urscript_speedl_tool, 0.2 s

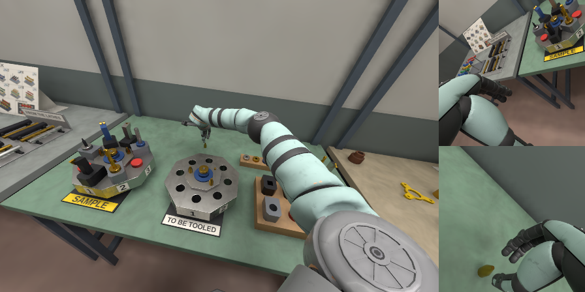R -37 453 642, 0 100 -1, 31 1 95, 24, tips 12 21 104, 20 57 106, 5 58 105. L -386 166 -116, 0 100 0, 58 0 -81, 81, tips 13 10 103, 18 -89 104, 3 -90 105. Base. Head -36 31. Camera 1367, 5 61 79, 100 -8 0

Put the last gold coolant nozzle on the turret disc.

speedl(in_tool([0.004, 0.024, 0.031, -0.03, -0.02, -0.02]), a=5) # right
rq_move(178) # right
set_thumb([0.000, 0.000, 0.000]) # right
set_index([0.000, 0.000, 0.000]) # right
set_middle([0.000, 0.000, 0.000]) # right
speedl(in_tool([0.000, 0.000, 0.000, 0.00, 0.00, 0.00]), a=5) # left
rq_move(0) # left
set_thumb([0.000, 0.000, 0.000]) # left
set_index([0.000, 0.000, 0.000]) # left
set_middle([0.000, 0.000, 0.000]) # left
set_base([0.000, 0.000, 0.00])
set_head([0.00, 0.00])
